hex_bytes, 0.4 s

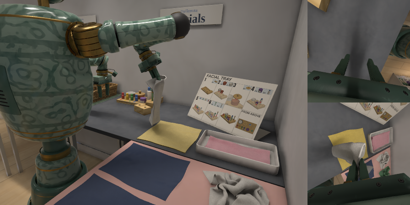R 23 182 914, 44 86 -27, 74 -51 -43, 7. L -306 306 1092, 0 100 1, -50 0 -87, 50. Base. Camera 448, 0 31 95, 100 -1 0

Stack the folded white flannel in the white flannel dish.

7B6AB896F6A48077FDF458008008008008008008C3800800800
